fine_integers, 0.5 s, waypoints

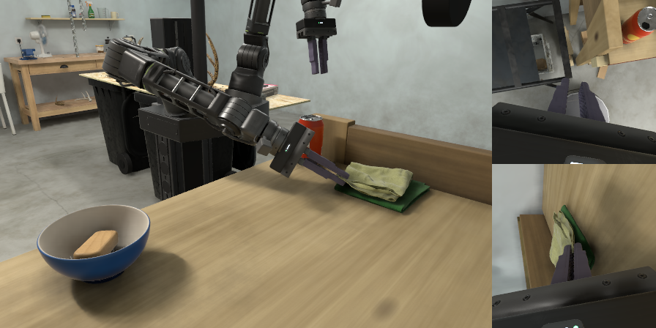R 753 -261 36, 79 43 -44, -25 -44 -86, 5. L 481 45 213, 24 -9 -97, -38 -93 0, 20. Camera 1108 -916 339, -65 67 -36, 72 70 0
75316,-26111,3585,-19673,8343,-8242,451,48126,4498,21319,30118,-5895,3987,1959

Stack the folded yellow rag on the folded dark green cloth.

75334,-27598,3232,-19156,8381,-7913,437,48121,4494,21324,30113,-5891,3989,1959
